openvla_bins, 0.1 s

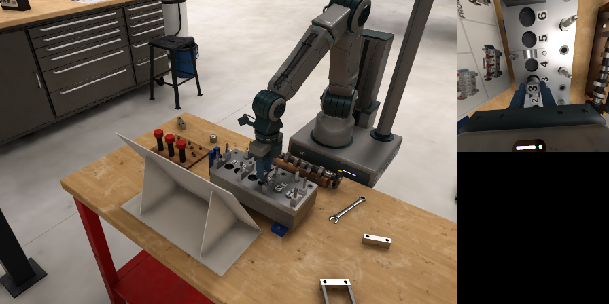R 106 59 1018, 0 81 58, 62 -46 64, 30. Base. Camera 783, 0 -81 -58

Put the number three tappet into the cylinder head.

128 130 130 128 128 128 46 128 128 128
